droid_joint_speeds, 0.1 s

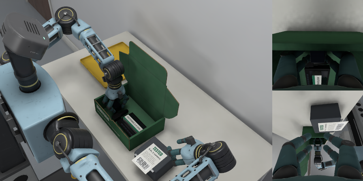R joints 137 97 -126 95 -50 98 7, 377 -390 164, 0 69 -72, -100 0 0, 29, tips 19 -23 131, 19 23 131, -19 23 131, -19 -23 131. L joints 106 17 -112 109 -80 69 87, 379 7 31, 0 0 -100, 100 0 0, 31, tips 19 24 131, 19 -23 131, -19 -23 131, -19 24 131. Torso joints 579. Base. Camera -68 -738 1020, 42 56 -72, 80 -60 1

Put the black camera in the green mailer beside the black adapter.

[0.00, 0.00, 0.00, 0.00, 0.00, 0.00, 0.00, 0.74, 0.000, 0.000, 0.000, 0.000, 0.000, 0.000, 0.000, 0.000, 0.000, 0.000, 0.000, 0.000, 0.00, 0.00, 0.00, 0.00, 0.00, 0.00, 0.00, 0.86, 0.000, 0.000, 0.000, 0.000, 0.000, 0.000, 0.000, 0.000, 0.000, 0.000, 0.000, 0.000, 0.000, 0.000, 0.000, 0.00]
